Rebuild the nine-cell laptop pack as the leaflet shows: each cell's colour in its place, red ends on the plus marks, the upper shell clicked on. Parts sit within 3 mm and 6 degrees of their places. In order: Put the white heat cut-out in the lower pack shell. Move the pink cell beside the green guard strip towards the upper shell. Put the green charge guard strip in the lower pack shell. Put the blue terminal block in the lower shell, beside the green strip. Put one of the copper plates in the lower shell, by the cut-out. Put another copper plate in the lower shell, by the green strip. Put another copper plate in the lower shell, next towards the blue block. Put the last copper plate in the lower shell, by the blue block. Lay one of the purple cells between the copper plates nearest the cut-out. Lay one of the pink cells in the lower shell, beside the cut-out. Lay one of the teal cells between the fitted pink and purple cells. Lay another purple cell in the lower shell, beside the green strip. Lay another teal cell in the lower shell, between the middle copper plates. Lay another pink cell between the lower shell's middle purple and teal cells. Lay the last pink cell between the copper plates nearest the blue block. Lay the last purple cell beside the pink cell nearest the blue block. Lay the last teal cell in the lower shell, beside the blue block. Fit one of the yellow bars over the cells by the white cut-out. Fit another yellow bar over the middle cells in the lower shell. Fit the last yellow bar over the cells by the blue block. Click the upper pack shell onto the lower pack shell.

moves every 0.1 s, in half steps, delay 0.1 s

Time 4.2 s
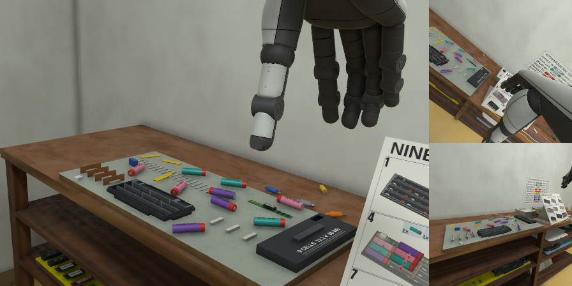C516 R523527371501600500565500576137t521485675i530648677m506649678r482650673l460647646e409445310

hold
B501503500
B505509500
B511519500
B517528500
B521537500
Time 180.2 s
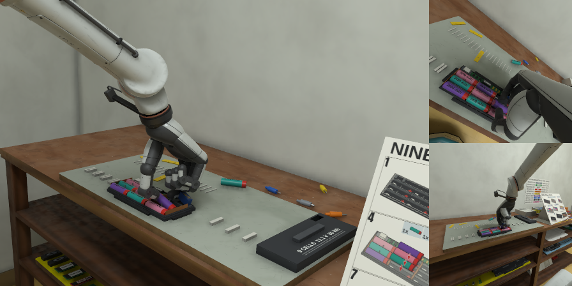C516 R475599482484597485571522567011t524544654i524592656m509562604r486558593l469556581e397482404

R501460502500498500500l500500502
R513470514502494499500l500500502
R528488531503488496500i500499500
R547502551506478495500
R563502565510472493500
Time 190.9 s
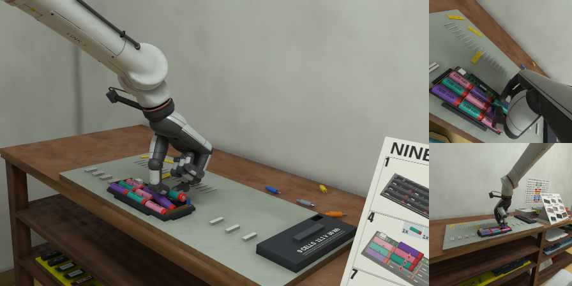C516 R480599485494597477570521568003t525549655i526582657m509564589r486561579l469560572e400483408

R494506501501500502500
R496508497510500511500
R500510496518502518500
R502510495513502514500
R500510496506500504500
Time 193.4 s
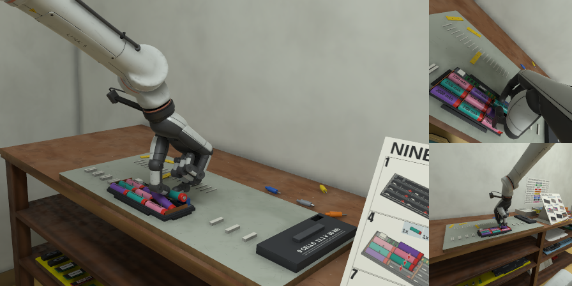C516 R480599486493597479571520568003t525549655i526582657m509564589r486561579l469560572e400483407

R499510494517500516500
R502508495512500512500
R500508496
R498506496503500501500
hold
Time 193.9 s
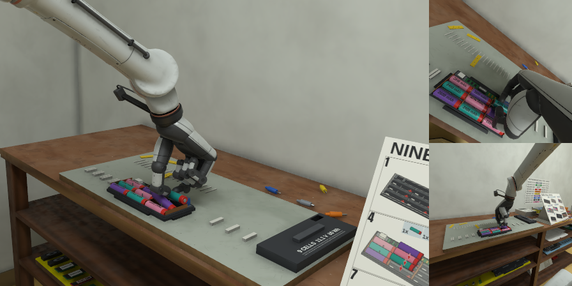C516 R480599486485598487569520570003t525549655i526582657m509564589r486561579l469560572e401483407

hold
hold
hold
R496502497
R496494497
R496482497
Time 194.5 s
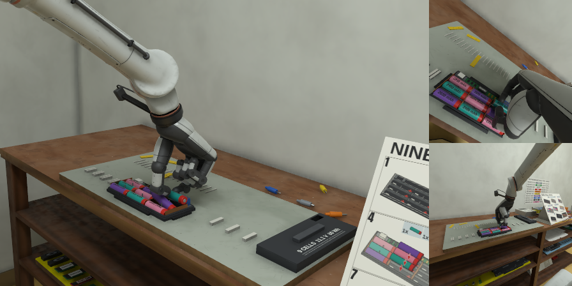C516 R480599486484598487569520570003t525549655i526582657m509564589r486561579l469560572e401483407

R502472499
R522470500505500496500
R546476498507500492500
R572486498514502489500
R593494499519502484500
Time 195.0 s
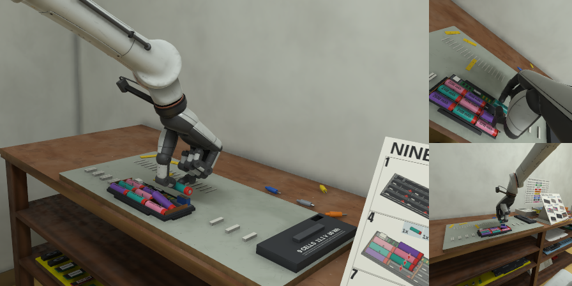C516 R484594486487599490569516570003t525549655i526582657m509564589r486561579l469560572e400483406

R598506499520500481500
R588520497518500482500
R563526496514502487500
R536520496507502492500
R514510497505502496500
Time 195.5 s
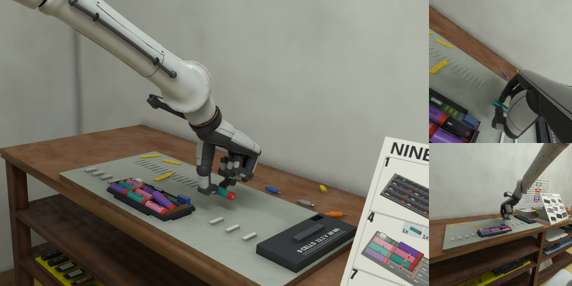C516 R507596487500600505570497571003t525549655i526582657m509564589r486561579l469560572e410485409

hold
hold
hold
hold
hold
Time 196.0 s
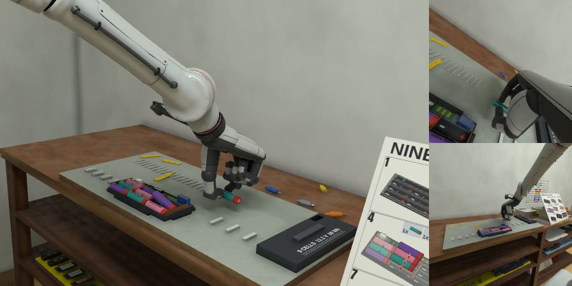C516 R509598486502600507571494570003t525549655i526582657m509564589r486561579l469560572e411485410

R497498499t503510495i501492496
hold
R498498501
hold
hold
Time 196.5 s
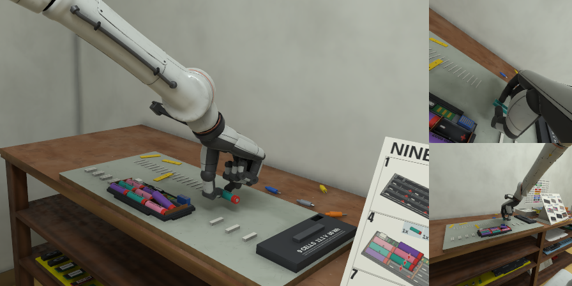C516 R509598487502600507571494570003t527549655i526581657m509564589r486561579l469560572e411485410

hold
R499512498498492496500
R499524498497484495500
R499528498498488496500
R499522498
R499514498t500510495
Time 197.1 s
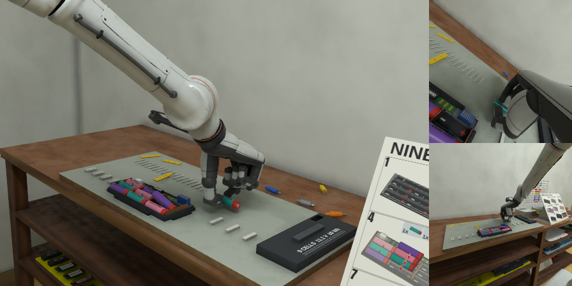C516 R509602487504600506565493576003t527549655i526581657m509564589r486561579l469560572e414486411

R499506498
hold
R497500499
hold
hold
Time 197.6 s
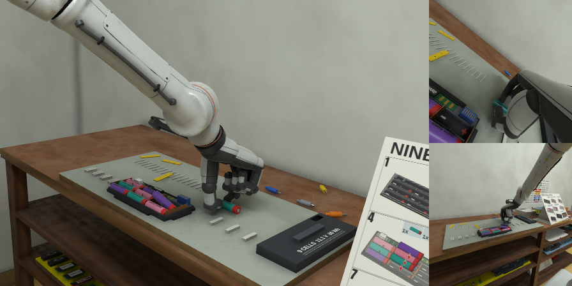C516 R509604487504600506565493576003t526549655i526582657m509564589r486561579l469560572e415486412

Rt500507496i501494497
Rt500503499i500498499
Rt500499500i500501500
Rt500498500
Rt500497500i500502500
Ri500503500
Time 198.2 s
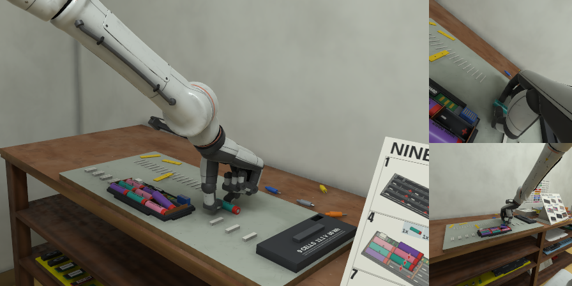C516 R509604487504600506565493576004t526548655i526583657m509564589r486561579l469560572e415486412

Rt500495500i499507500m500499503r500499502l500499502
Rt499498500m500499508
Ri499503500m500499508r500497508l501497507
Rm499500509r500498505l501499504
Rm499499508r500496506l501498508
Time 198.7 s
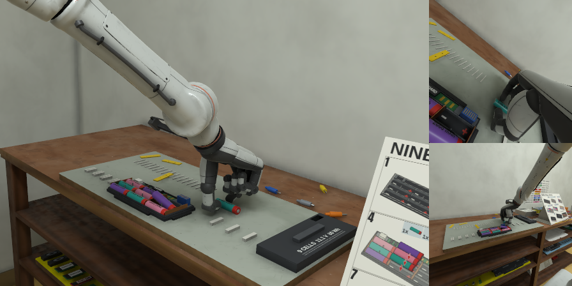C516 R509604487504600506565493576011t525544655i525589657m509563596r486559583l468558575e415486412

R500496500t499500500m500500503r500497505l501499506
R500494500m500500503
R499486498m500500503r500500503l501500502
R499476498m500500503r500501502l501500501
R499462498m500500502r500501502
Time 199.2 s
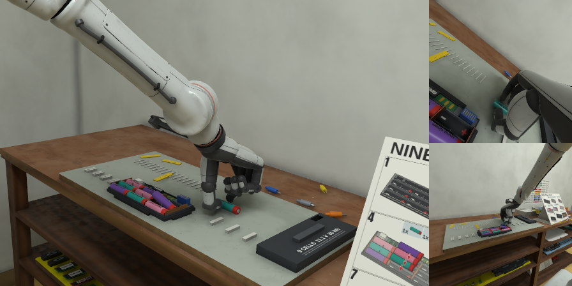C516 R509603487504600506565493576011t524544655i525590657m509562603r486555591l469556584e414486411

R496458500r500501502
R481464502
R461476506498502501500
R433482508496504502500
R412486512496504502500
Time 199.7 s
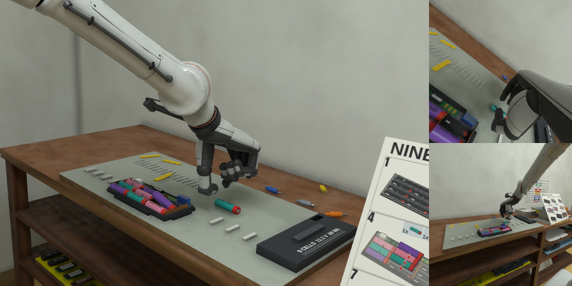C516 R505595487504600505566493575010t524544655i525590657m509562605r486557593l470556584e408484408

R406492512495504503500
R412498512495504504500
R417502512495504504500
R425504510497504504500
R441506507497504504500
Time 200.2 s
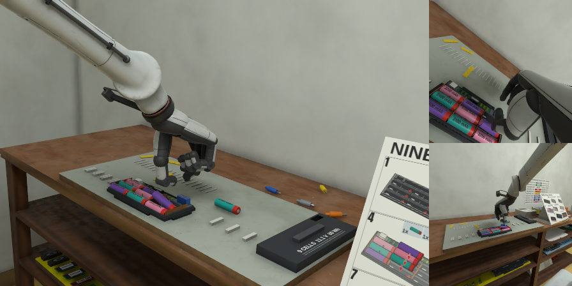C516 R482593490502600502569497572010t524544655i525590657m509562605r486557593l470556584e394482401

R462508505
R481520502
R494530501
R501528497
R503518496
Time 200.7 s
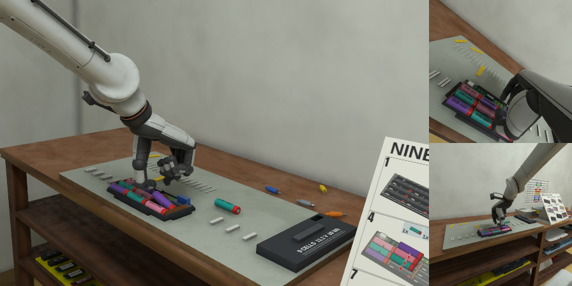C516 R473597492501600501570499571010t524544655i525590657m509562605r486557593l470556584e392482399

R504508494
R507502492
R509498491
R509498491
hold
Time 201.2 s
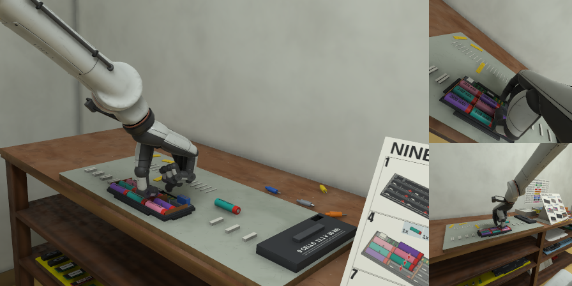C516 R474600490501600501570499571010t524544655i525590657m509562605r486557593l470556584e393482400

R501498497
R499492498
R499484498
R500470500
R500462500
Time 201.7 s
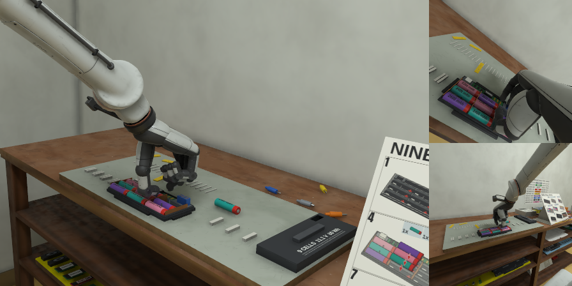C516 R475599490501600501570499571010t524544655i525590657m509562605r486557593l470556584e392482399

R500472500
R499490498
hold
hold
R500498500
R504498500
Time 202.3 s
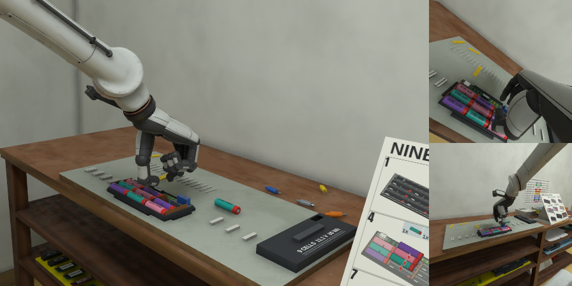C516 R475593490501600501570499571010t524544655i525590657m509562605r486557593l470556584e390482397

R523500498
R548500494
R576500492502500499500
R600498491
R608500490501500497500
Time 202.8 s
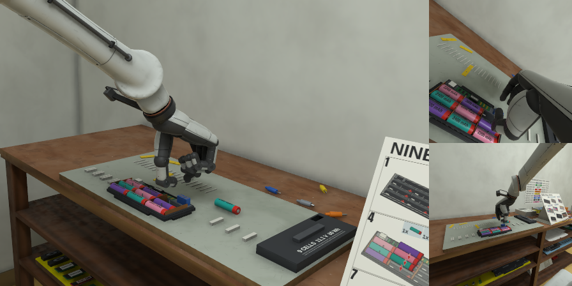C516 R487593489501600501570498571010t524544655i525590657m509562605r486557593l470556584e395482402

R604500489
R582498491503502496500
R550498493
R524498495
hold
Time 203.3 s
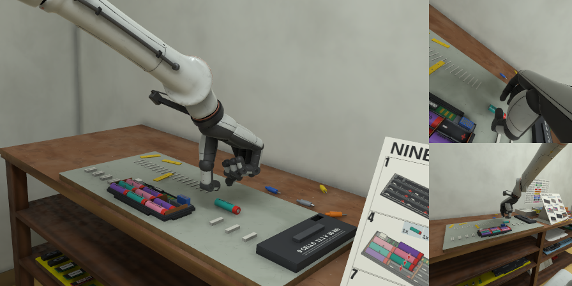C516 R509593487501600502570498571010t524544655i525590657m509562605r486557593l470556584e409485410

hold
hold
R497516499499498498500
R499536498499496498500
R499544498
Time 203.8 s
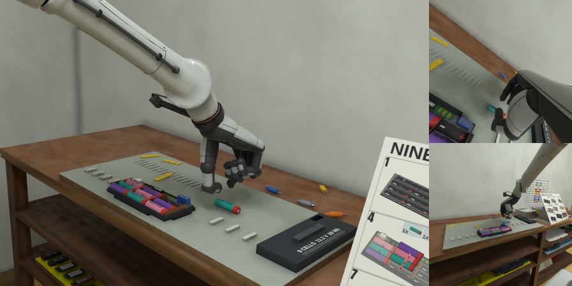C516 R509596487503600502570497572010t524544655i525590657m509562605r486557593l470556584e410485410

R499538498
R497528499
R499520498
hold
R499502498
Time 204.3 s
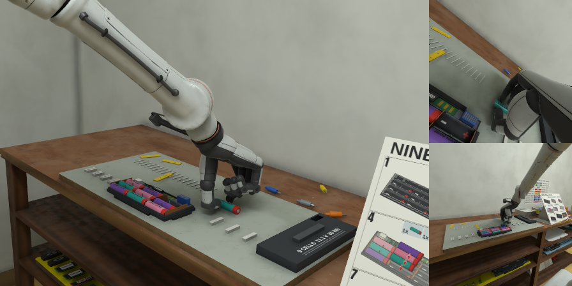C516 R509604487503600502569497572010t524544655i525590657m509562605r486557593l470556584e414486412

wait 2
Rt500505500i501495500
hold
Ri500494500
Rt500503500i500494500
Ri500494500
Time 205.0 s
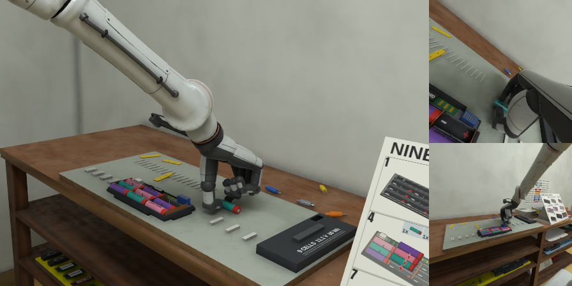C516 R509604487503600502569497572004t524549655i525585657m509562605r486557593l470556584e414486412

Rt500500499i500498499
Rt501503497i501496496m500500497r500501497l500500498
Rt501507496i501493495m500500495r500500496l501500496
R499494498t501508496i501493496r500500496
R499486498t501509497i501492497m500500495r500500496l501501496
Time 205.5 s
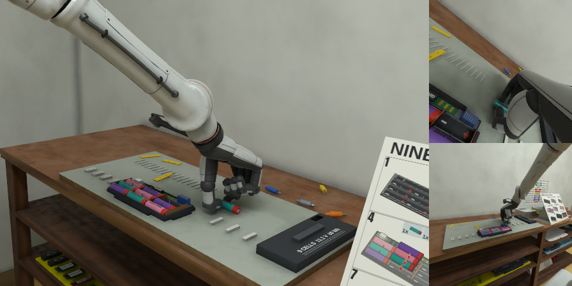C516 R509605487503600502569497572002t524549654i526582656m509562602r486557591l470556582e414486412

R500470500m500500496r500500496l501501496
R498456501m500500496r500501496
R491452500499500503500m500500496r500501496l500501497
R475460499495500504500m500500496r499501496l500501497
R449470500491500509500m500500496r499501496l500501497
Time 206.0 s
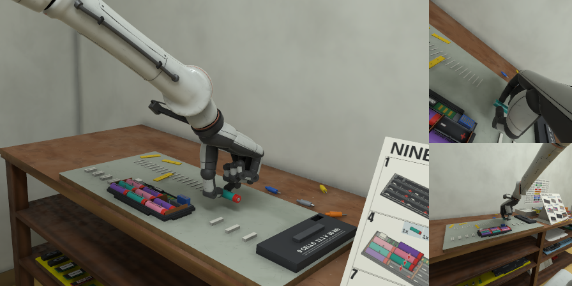C516 R508597487502600502569497572002t524549655i526582657m509562595r487557585l470557577e410485410

R420476499485500514500m500501496l500501497
R403490498482502518500
R399508498480502519500m500502498r500502498l500501498
R417522498483500515500
R444526498487500511500
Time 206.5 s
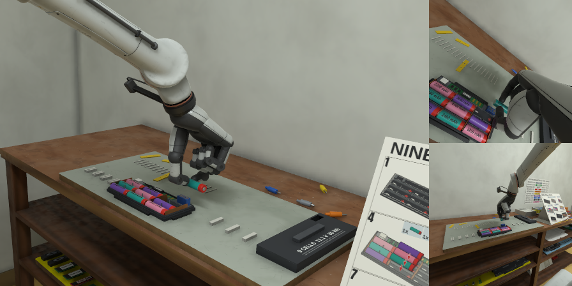C516 R487593486491599489570514570002t524549655i526582657m509563590r486558580l469559573e401483406

R469520500493500508500r499502499
hold
R497502499
hold
hold
